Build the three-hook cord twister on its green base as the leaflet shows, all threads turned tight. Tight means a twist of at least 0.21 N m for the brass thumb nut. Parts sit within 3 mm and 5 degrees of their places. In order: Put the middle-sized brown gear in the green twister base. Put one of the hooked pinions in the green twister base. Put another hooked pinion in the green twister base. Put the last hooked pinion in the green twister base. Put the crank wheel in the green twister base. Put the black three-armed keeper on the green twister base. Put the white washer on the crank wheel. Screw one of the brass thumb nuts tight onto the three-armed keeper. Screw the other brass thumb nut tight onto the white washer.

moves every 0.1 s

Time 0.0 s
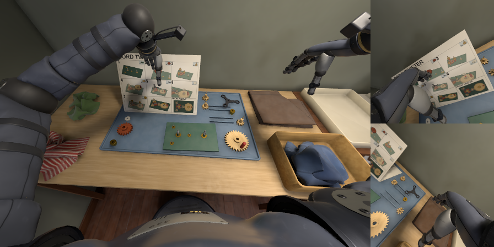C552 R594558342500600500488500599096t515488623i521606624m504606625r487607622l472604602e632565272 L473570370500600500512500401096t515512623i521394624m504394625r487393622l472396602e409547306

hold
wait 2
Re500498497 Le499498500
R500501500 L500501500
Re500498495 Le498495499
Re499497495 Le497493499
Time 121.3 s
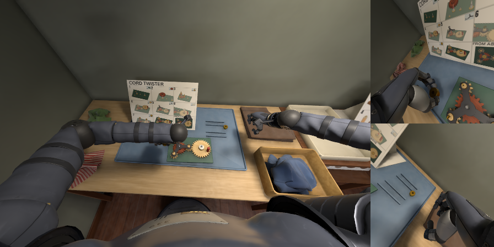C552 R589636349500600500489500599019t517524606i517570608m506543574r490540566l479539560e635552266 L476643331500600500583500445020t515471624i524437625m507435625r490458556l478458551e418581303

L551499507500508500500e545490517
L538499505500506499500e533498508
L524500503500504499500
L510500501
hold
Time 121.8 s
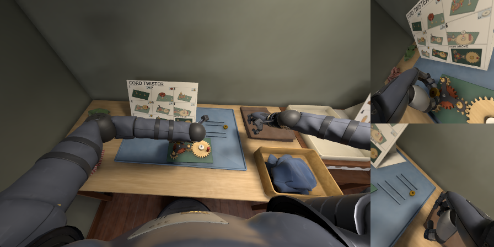C552 R589636349500600500489500599019t517524606i517570608m506543574r490540566l479539560e635552266 L491643333500600500579500438020t515471624i524437625m507435625r490458556l478458551e434579308

hold
hold
L500499500500501500500t503483495r500499500
hold
hold
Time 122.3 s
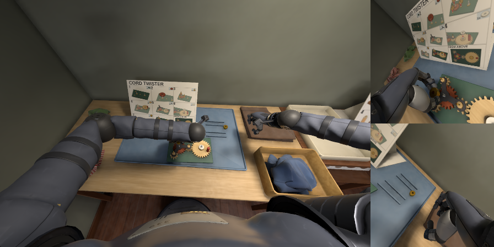C552 R589636349500600500489500599019t517524606i517570608m506543574r490540566l479539560e635552266 L491642333500600500578500438020t516471624i524437625m507436625r490457556l478458551e433579308

hold
hold
L501508501499500501500
L501516503499499502500
L502516502499500502500
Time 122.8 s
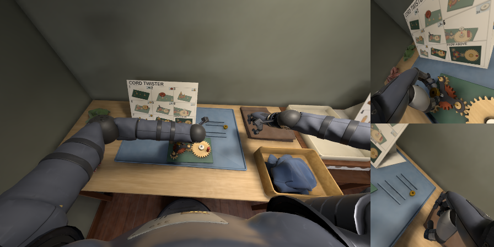C552 R589636349500600500489500599019t517524606i517570608m506543574r490540566l479539560e635552266 L492647333498600498579501438020t517471624i524437625m507436625r490457556l478458551e435580308

L501513501
L500509500500500501500
L499506500
hold
hold
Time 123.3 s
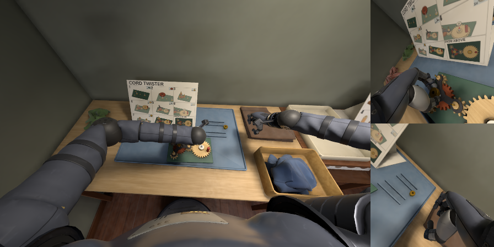C552 R589636349500600500489500599019t517524606i517570608m506543574r490540566l479539560e635552266 L492651333497600498578501438020t517471624i524437625m507436625r490457556l478458551e437583307

hold
L500503500
L500506500
hold
L500501500
hold
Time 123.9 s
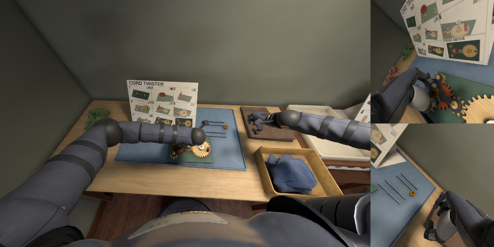C552 R589636349500600500489500599019t517524606i517570608m506543574r490540566l479539560e635552266 L492652334497600498578501438020t517471624i524437625m507436625r490457556l478458551e437583307

Lt500483495i498508498
Lt501481494i498509497m499509496
L500501500500505499500t501479494i498510497m499510496
L500501499500511499500i499511497e494492503
L500501499500520499500
L500501499499529499500
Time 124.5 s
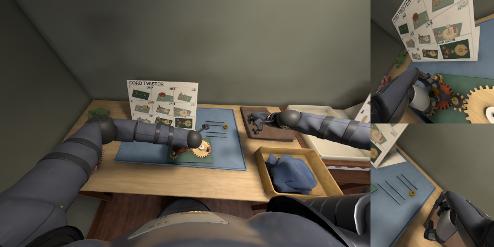C552 R589636349500600500489500599019t517524606i517570608m506543574r490540566l479539560e635552266 L492652333498600499562500422019t517471624i524437625m506436625r490457556l478458551e434580307

L500501499500541498500e471481502
L501501499500550498500
L501501499500554498500e462472498
L501501499500555498500
L501501499500555499500e469470495
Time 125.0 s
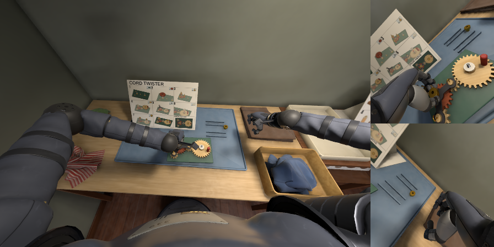C552 R590635349500600500489500599019t517524606i517570608m506543574r490540566l479539560e635552266 L492652333499600500471500404019t516471624i524438625m506436625r490457556l478458551e416567307

L500501499500554499500e483464499
L500502499499553499500
L501502499499551499500
L501501500500539499500t500479493i498508497m500510496
L501501500500525500500
